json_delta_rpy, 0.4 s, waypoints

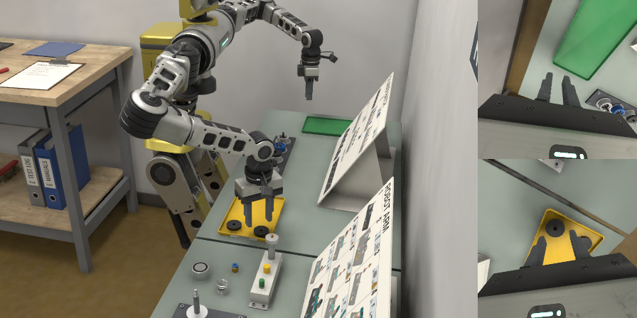R 286 -384 43, 1 0 -100, -81 -59 -1, 46. L 340 331 102, 0 -1 -100, 21 -98 1, 20. Base. Camera 476 -1458 821, -19 85 -48, 98 21 -1

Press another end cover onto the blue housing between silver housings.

{"right": {"position": {"x": 8.1, "y": -6.7, "z": 2.6}, "rotation": {"roll": -0.4, "pitch": 0.2, "yaw": -26.4}, "grip": 0.44}, "left": {"position": {"x": -0.2, "y": 0.1, "z": 0.0}}}
